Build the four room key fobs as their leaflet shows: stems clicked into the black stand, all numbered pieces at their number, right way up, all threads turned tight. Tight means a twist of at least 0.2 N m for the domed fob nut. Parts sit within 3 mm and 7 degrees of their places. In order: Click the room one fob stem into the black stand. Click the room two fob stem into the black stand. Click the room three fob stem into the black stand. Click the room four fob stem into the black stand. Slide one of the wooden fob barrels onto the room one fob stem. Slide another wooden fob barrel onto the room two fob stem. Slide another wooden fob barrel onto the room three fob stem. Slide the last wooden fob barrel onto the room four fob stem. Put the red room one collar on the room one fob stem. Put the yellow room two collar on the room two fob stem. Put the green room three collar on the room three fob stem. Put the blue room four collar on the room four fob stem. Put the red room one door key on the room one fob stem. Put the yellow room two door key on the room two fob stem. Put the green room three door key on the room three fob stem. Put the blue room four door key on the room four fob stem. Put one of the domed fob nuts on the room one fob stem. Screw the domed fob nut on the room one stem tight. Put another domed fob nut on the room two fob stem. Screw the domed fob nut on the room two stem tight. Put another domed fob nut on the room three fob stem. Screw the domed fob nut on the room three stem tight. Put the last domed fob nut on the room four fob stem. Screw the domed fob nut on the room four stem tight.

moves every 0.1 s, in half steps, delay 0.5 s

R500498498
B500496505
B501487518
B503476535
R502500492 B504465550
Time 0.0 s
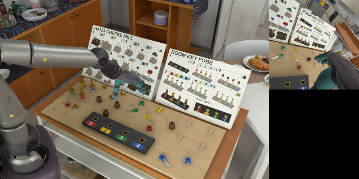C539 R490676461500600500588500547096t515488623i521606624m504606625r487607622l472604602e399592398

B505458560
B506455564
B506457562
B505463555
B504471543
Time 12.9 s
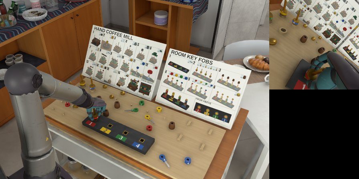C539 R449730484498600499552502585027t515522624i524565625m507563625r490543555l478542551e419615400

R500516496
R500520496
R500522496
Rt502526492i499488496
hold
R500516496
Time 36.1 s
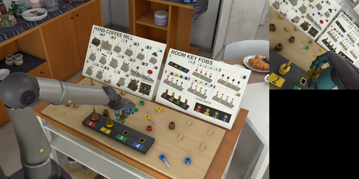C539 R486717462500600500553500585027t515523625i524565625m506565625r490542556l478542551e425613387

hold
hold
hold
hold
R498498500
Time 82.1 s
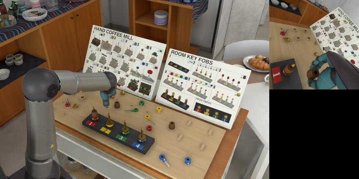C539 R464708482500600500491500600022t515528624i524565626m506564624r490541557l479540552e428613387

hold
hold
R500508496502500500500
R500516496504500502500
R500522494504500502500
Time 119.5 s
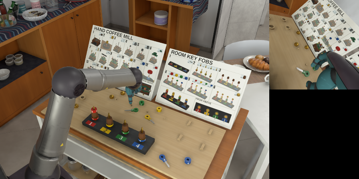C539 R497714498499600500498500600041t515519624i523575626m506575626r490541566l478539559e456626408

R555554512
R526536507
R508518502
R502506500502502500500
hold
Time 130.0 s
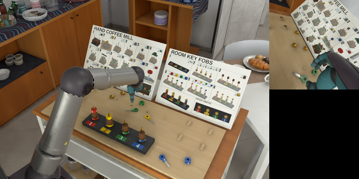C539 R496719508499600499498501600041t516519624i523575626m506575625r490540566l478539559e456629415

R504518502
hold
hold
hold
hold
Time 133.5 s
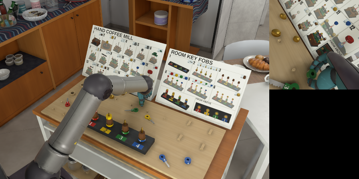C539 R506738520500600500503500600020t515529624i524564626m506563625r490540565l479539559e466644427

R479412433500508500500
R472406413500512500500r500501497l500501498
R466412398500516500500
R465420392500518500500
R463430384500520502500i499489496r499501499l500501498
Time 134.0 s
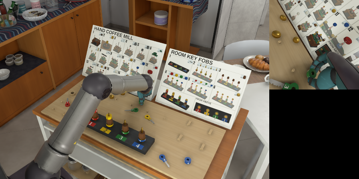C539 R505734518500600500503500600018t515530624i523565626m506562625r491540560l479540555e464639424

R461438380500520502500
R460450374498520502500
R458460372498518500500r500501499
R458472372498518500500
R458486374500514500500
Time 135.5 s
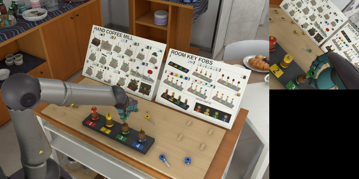C539 R486709461500600500531500595018t515530624i524565625m506562625r490542556l478542551e425613383

R500520496502494498500
R500520496502494498500
R500518498
R500516498
R500514498
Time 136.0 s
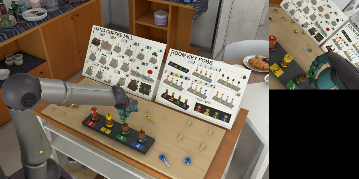C539 R486710461500600500530500596018t515530624i524565625m506562625r490542556l478542551e425613383

R500512498
R500508498
hold
hold
hold
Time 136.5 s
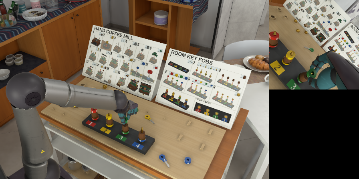C539 R487714461501600501527499596018t515530624i524565625m506562625r490542556l478542551e428613384

R498506498
R498514498
R500518498
R500516498
hold
hold
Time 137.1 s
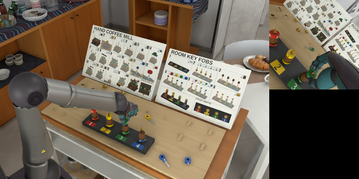C539 R487716461501600501527499596018t515530624i524565625m506562625r490542556l478542551e428613385

hold
hold
Rt501510497i499495499m500495498
Rt500499500i500499500m500499500
Rt500498500i500502500m500502500
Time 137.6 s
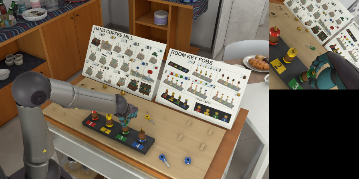C539 R487719460501600501527499596018t515530624i524565625m506562625r490542556l478542551e430614386

Rt500496500i500504500m500504500
Rt500491500i500511500m500512500r500499502l500499501
Rt500491500m500512500r500497503l501497503
Rt500494500i500505500m500508500r500499506l501498505
Rr500499504
Rr500500503l500500502
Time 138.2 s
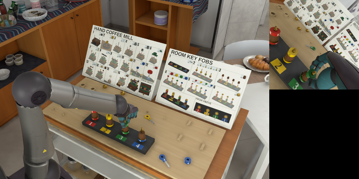C539 R487719460501600501527499596023t515527625i524567625m506564625r490542556l478542551e430614386

Rr500500502l500501503
Rr500500502
Rr500500502l500500503
R500490498m501500500r500500502
R500476498r500500502
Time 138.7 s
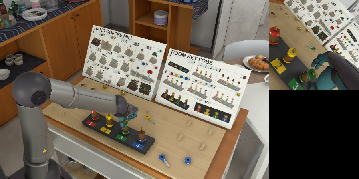C539 R487719460501600501527499596041t515519624i524575626m506575625r490540562l479539556e430614386

R504458494r500500502
R514442491
R539440478
R572452459
R599470444
R615486437
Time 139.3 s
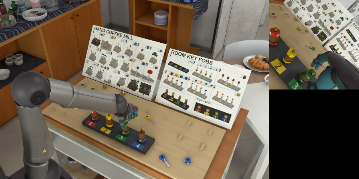C539 R487717461501600501527499596041t515519624i524575626m507575625r490540565l478539559e428613385

R617498435500500502500
R619508435
R617516435e581520526
R617524437498500500500
R615530437
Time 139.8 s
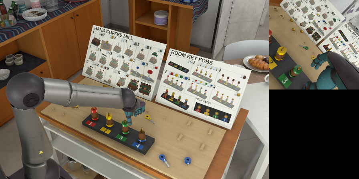C539 R499707454501600501527498596041t515519624i524575626m507575625r490540566l478539559e431614385

R611540439
R609548439
R605558443
R596568446
R582578452
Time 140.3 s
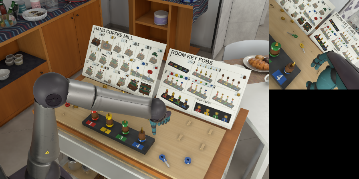C539 R525709440500600501526499596041t515519624i524575626m507575625r490540566l478539559e449618390

R562576465
R535562480
R514542491
hold
R498508498
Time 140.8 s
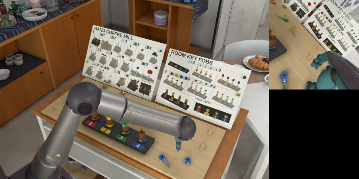C539 R548721428500600500526500596041t515519624i524575626m507575625r490540566l478539559e470629390

hold
hold
R498498500
hold
hold
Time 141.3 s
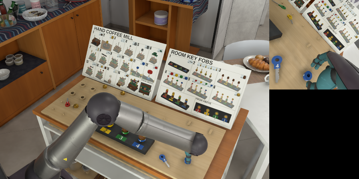C539 R555732424500600500526500596041t515519624i524575626m507575625r490540566l478539559e476634389

hold
R496498500
hold
hold
R498498500
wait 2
R498508500
R498518500
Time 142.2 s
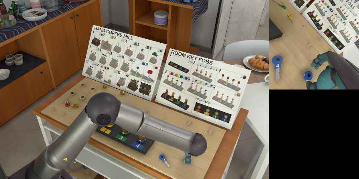C539 R554732425500600500527500596041t515519624i524575626m507575625r490540566l478539559e476634389

R500526500
R500524500
R498520500
R498516500
hold
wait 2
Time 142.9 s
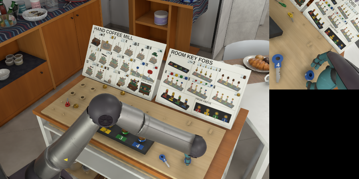C539 R555736425500600500527500596041t515519624i524575626m507575625r490540566l478539559e478636389

Rt500505500i500494500m500495500
hold
Rt500505500i500494500m500495500
Rt500505500i500494500m500495500
Rt500505500i500494500m500495500
Rt500505500i500494500m500495500
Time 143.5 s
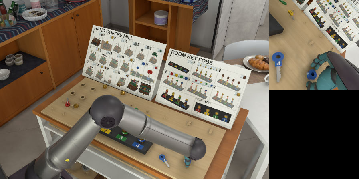C539 R555738425500600500527500596040t515519625i524574626m507574625r490540566l478539559e479636389

Rt500506500i500494500m500495500
Rt500506500i500496500m500495500
Rt500501499i500499499m500495500
Rt500507498i499496499m499498499
Rt501515496i498492498m499495498r500500498l501500498
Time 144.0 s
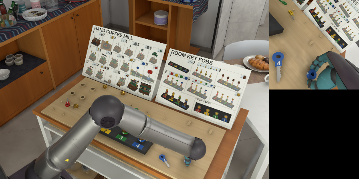C539 R555738425500600500527500596024t515525625i524564626m507566625r490540566l478539559e479636389

Rt502523494i498489497m499493496r500500497
R498498498t502523493i498489496m500491496l501500497
R498486500i498488496m500490496r500500497
R494470502500502500500r500500497l500500498
R480444509500506500500r500500497l500500498
R459424518500510500500r500500497l500501498
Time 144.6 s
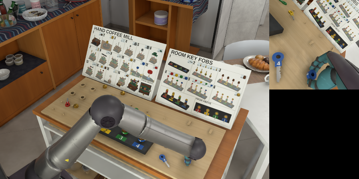C539 R555738425500600500527500596020t515527625i524561626m506563625r490540565l479539558e479636389

R439412529500518500500
R424410537500526500500r500501497l500501498
R412416542500534502500
R406422544500538502500
R400432548500542500500r499501499l500501498
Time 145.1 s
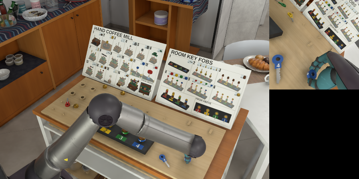C539 R553732426500600500528500596019t515528624i524561626m506563625r490540561l479539555e473632389

R396440549498542500500
R392452553500540500500
R392462553500536500500r500501499
R394478553500530500500
R400492548500522500500
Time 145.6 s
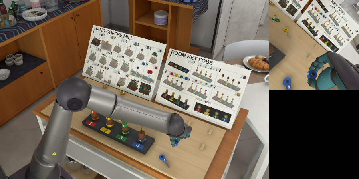C539 R536714434500600500549500587019t515528624i524561626m506563625r490541558l479541552e448618391

R428510535
R459520518
R484518505
hold
R498504498
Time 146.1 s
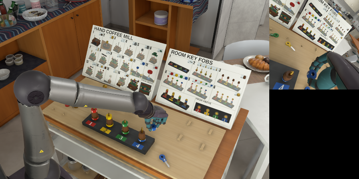C539 R513706446500600500571500571019t515528624i524561626m506563625r490542556l478542551e426613385

hold
R500500498
hold
hold
hold
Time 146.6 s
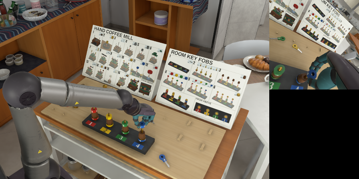C539 R505709449500600500573500568019t515528624i524561626m506563625r490542556l478542551e425613385

R502500498
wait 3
R500506498
R500516498
R502522498498502500500
R502520498
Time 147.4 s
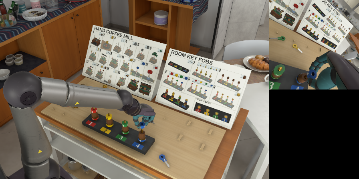C539 R506709449500600500573500568019t515528624i524561626m506563625r490542556l478542551e425613385

R500518500
R500516498
R500514498
R500510498
R498508498
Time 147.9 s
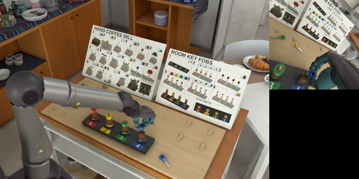C539 R506712449500600499574501568019t515528624i524561626m506563625r490542556l478542551e427613386

hold
hold
R500506500
hold
hold
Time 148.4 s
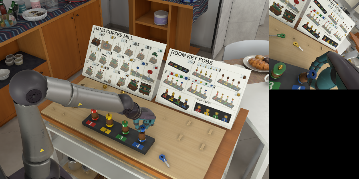C539 R506715449500600499574501568019t515528624i524561626m506563625r490542556l478542551e428613388

R498498500
R498498498
R498498496
R500500494
R502500496
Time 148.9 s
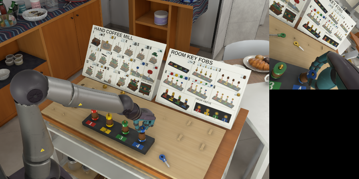C539 R506716449500600499574501568019t515528624i524561626m506563625r490542556l478542551e428613388

Ri498488496m499489495r500501499
hold
R500498498
hold
hold
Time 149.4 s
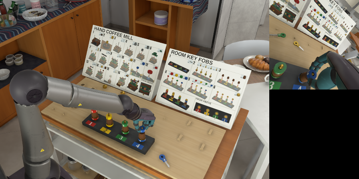C539 R506716449500600499574501568019t515528624i524561626m506563625r490542556l478542551e428613388

hold
R500508498
R500514498
R500518498
R500516498
R500510498
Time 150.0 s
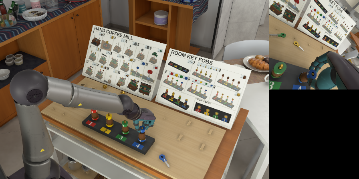C539 R506716449500600499574501568019t515528624i525561626m506562625r490543556l478542551e428613388

hold
hold
Rt502516496i498490497m500492497
Rt500505499i499497499m500497499
Rt500499500i500501500m500501500
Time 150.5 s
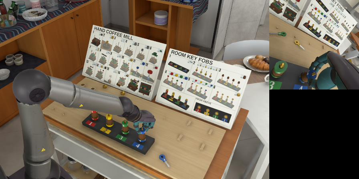C539 R506719449500600499574501568019t515528624i525561626m506562625r490543556l478542551e430614389

Rt500497500i500503500m500503500
Rt500496500i500505500m500505500
Rt500495500i500510500m500507500r500498504l500499504
Rt500498499i499507499m500505500r500499503l500499503
Rt500501500r500498507l501498506
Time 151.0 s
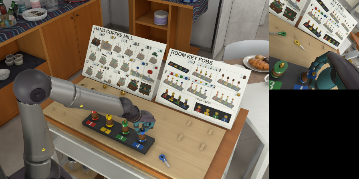C539 R506719449500600499574501568021t515526625i524561626m506563625r490543556l478542551e430614389

Ri499500500m501500500r500499504l500500503
Rl500500503
R500496498r500500502l500500502
R500484498r500500502
R500472498r500500502
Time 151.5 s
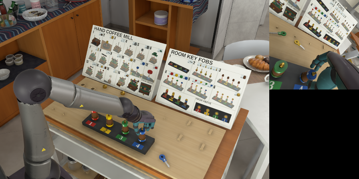C539 R506719449500600499574501568033t515522624i524570625m506570625r490541560l478540554e430614389

R498460498r500500502l500500501
R498456498r500500502
R498460498
R500470498l501499501
R500482498500500502500
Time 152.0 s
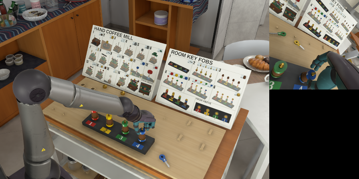C539 R506717449500600499574501568031t515524625i523570626m507569625r490540564l478540558e429614388

hold
hold
hold
hold
Rt500496500i500505501m499496498
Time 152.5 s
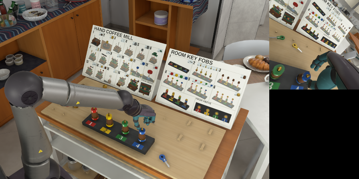C539 R506710449500600499574501568031t515524625i523570626m507569625r490540566l479539559e425613385

Rt500485502i498517502m499483486
Rt500473500i496527500m499477470
Rt500470498i495529497m500481460
Rt500477497i494520496m501491465
Ri495510497m501497483
Rm500498493
Ri499500500m500499496
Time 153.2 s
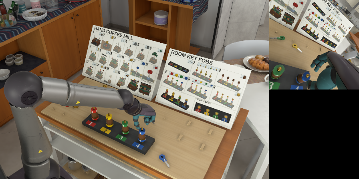C539 R506709449499600499574501568039t515515626i523581628m506558617r490540566l479539560e425613385

R498498500t501508502i500495502m500500496
R490490506500498500500t501516501i500488502
R475484515500494500500t501515499
R448478534500482500500t500511495i500488496
R422478551500466500500t500509490i500490492
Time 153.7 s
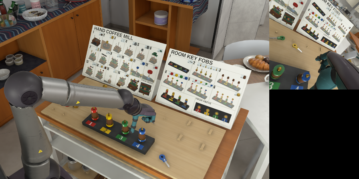C539 R506709449499600499574501568071t515488623i515605624m506543578r490540566l479539560e425613385

R403480564500450500500t500511484i500488484
R391482571502438500500t501512487i501489486
R387488573502428502500t500510491i501490490
R385492575502420502500t500503497i501497496
R386498577502412502500t500504499i500497499
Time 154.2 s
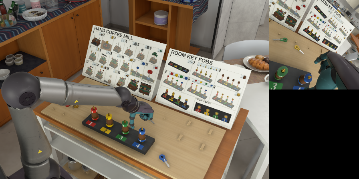C539 R501707453499600499569502572046t516506621i515589624m506543574r490540566l479539560e423613383

R386502577502408502500t500501500
R387506575502404502500t500504499i500495499m500500497r500500497l500500498
R389508573502404502500t500499500i500499500m500501500r499500500l500501500
R391512571502402502500t500501499i500497499m500500499r500500499l500500499
R393516571502402502500t500498500i500499500m500500502r500500501l500500501e544520584
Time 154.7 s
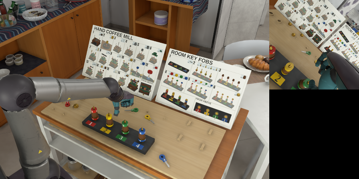C539 R477704469500600498526502596025t516519606i516575608m506543574r490540566l479539560e422613383

R393522571502402502500t500502500i500496500m500500499r500500499l500500499
R393526571502404502500t501500501i500501501m500500501r500500501l500500501
R393532571502404504500
R393538569502406502500
R393546569502410502500
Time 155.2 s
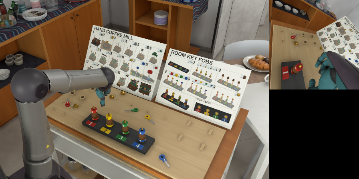C539 R453706485501600499456502590021t516521606i517571607m506544573r490540565l479539559e431615395

R395552567502414502500
R399562566500422502500
R405570562500430500500e485592619
R416582554502440500500e475592609
R430586543502452500500
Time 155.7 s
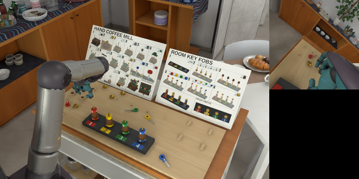C539 R430713501500600500408501539021t517522607i517572608m506544574r490540566l478539560e439625419

R455576526502470500500
R477558511
R492532502
R498514498
hold
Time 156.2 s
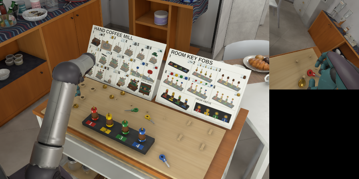C539 R409728515500600500401500485021t517522607i517572608m506544574r490540566l478539560e437644444

hold
hold
R500508498
R500516498
R500524498
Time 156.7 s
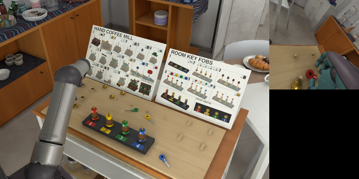C539 R405737518500600500403500475021t517522607i517572608m506544574r490540566l478539560e436649448

R500524498
R500522498
R500516498
hold
R500504496500500500500
R500502496
